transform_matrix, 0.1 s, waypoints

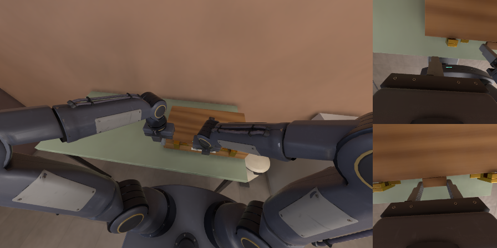R 337 -33 100, 25 0 -97, 0 -100 0, 60. L 309 157 162, 0 0 -100, 0 -100 0, 0. Base. Camera 46 11 651, 61 9 -78, 15 -99 0
right matrix: 0.969 -0.004 0.247 0.337 -0.003 -1.000 -0.004 -0.033 0.247 0.003 -0.969 0.100; gripper: 0.060
left matrix: 1.000 -0.005 0.001 0.309 -0.005 -1.000 -0.003 0.157 0.001 0.003 -1.000 0.162; gripper: 0.000
base: 0.000 0.000 0.000

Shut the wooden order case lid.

right matrix: 0.970 -0.004 0.244 0.336 -0.003 -1.000 -0.004 -0.031 0.244 0.004 -0.970 0.098; gripper: 0.056
left matrix: 1.000 -0.005 0.001 0.309 -0.005 -1.000 -0.004 0.158 0.001 0.004 -1.000 0.162
